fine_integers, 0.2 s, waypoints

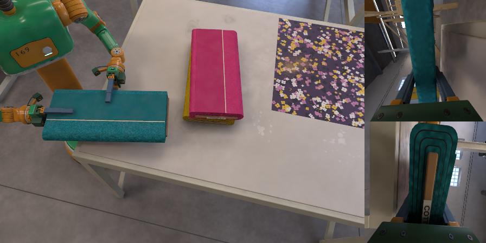R 328 5 862, 54 84 1, 0 -1 100, 43. L 353 139 863, 84 -54 0, 0 1 -100, 43. Camera 908 96 1672, -39 25 -89, 53 85 1
32826,509,86227,5564,18927,19115,4313,35338,13870,86338,-8712,16215,-16095,4340

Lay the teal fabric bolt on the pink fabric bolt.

32774,586,86474,5497,18568,19382,3377,35272,13878,86398,-8723,16220,-16096,3340
